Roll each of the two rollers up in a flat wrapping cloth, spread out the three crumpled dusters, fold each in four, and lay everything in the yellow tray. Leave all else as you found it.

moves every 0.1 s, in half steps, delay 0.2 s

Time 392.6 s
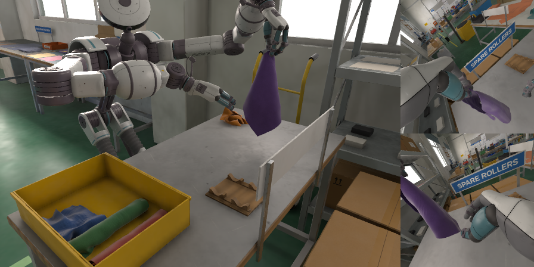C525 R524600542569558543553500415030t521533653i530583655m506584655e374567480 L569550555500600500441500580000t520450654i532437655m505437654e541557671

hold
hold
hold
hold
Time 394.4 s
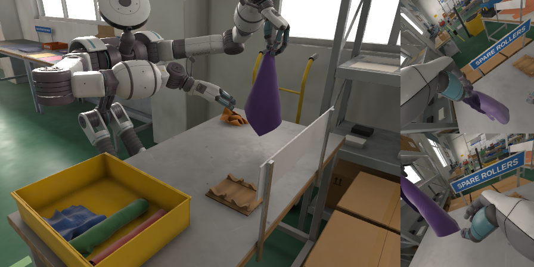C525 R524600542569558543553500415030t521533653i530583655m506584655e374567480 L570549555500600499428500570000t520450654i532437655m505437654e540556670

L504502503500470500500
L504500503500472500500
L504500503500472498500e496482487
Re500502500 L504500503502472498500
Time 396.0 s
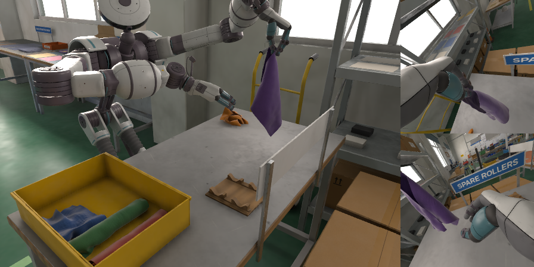C525 R524600542569558543553500415030t521533653i530583655m506584655e374567480 L573549557500600500400500495000t520450654i532437655m505437654e536538662

L504498503500472500500e482458485
L504498503500472500500e482462483
L506500503500472500500e480462481
L504500503500472500500e481464479
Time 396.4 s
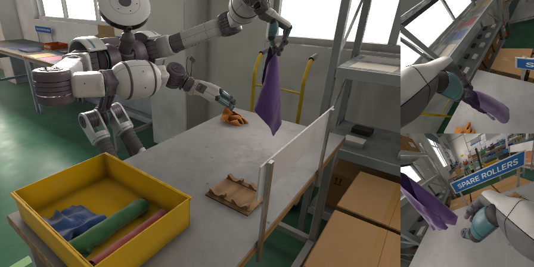C525 R524600542569558543553500415030t521533653i530583655m506584655e374567480 L574550558500600500403500477000t520450654i532437655m505438654e532530660

L504500503502472500500e479466479
L504498503500472500500e479466477
L502498500500474500500e477468479
L504500503500478498500e480472483
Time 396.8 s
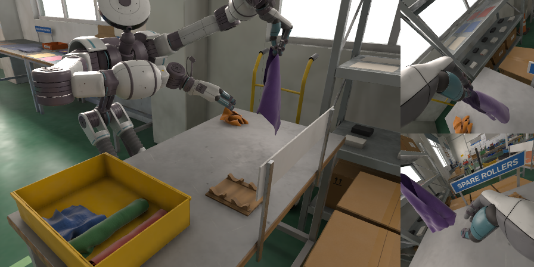C525 R524600542569558543553500415030t521533653i530583655m506584655e374567480 L575550558500600500411500455000t520450654i532437655m505438654e528522656

L502500502500486498500e484474486
L502498502500490500500
hold
hold
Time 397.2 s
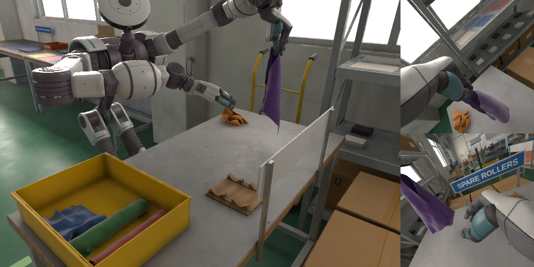C525 R524600542569558543553500415030t521533653i530583655m506584655e374567480 L576550559500600500419500442000t520450654i532437655m505438654e524516652

hold
hold
hold
hold
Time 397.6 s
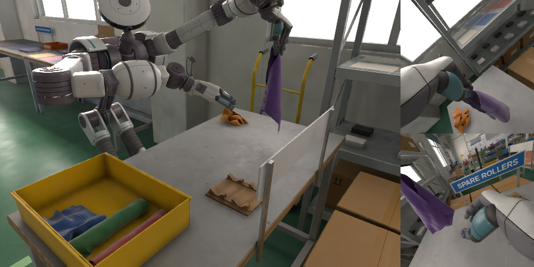C525 R524600542569558543553500415030t521533653i530583655m506584655e374567480 L576549559500600500420500440000t520450654i532437655m505438654e524516651

hold
hold
hold
hold
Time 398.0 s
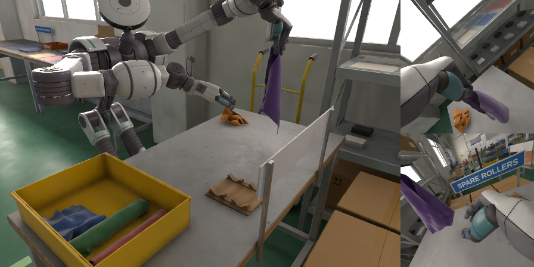C525 R524600542569558543553500415030t521533653i530583655m506584655e374567480 L576549559500600500420500440000t520450654i532437655m505438654e524516651

hold
hold
hold
hold
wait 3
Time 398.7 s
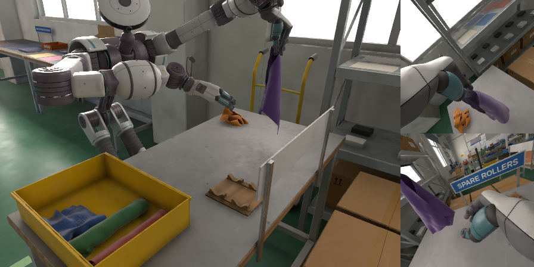C525 R524600542569558543553500415030t521533653i530583655m506584655e374567480 L576549559500600500420500440000t520450654i532437655m505438654e524516651

hold
hold
hold
hold
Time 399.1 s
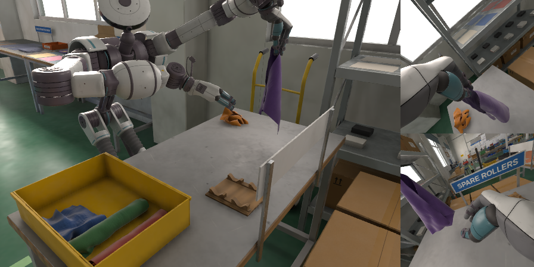C525 R524600542569558543553500415030t521533653i530583655m506584655e374567480 L576549559500600500420500440000t520450654i532437655m505438654e524516651

hold
R506504499503498496500
R511508495505496493500
R517514492507492491500
R523516493510488487500
R529520492512486486500
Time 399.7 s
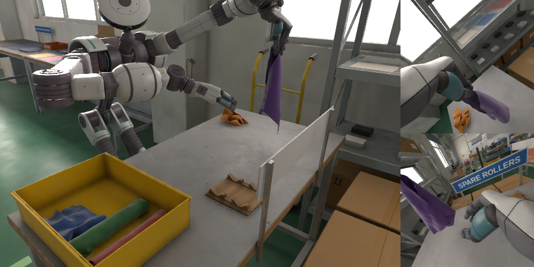C525 R525601542570554546555500416030t521533653i530583655m506584655e374569480 L576549559500600500420500440000t520450654i532437655m505438654e524516651

R531520492514486484500e496540499
R532520490514486484500
R530520490514486484500
R532520490514484484500
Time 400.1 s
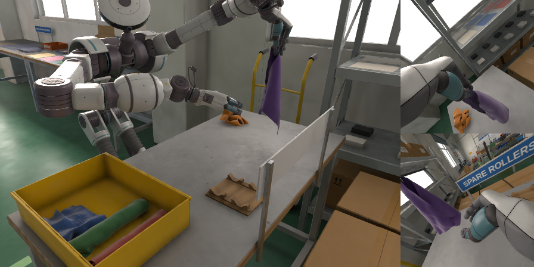C525 R531604541570543558563502422030t521533653i530583655m506584655e374576480 L576549559500600500420500440000t520450654i532437655m505438654e524516651

R531520492515484482500
R531520492515486482500
R531522492514488484500
R529518492512488486500
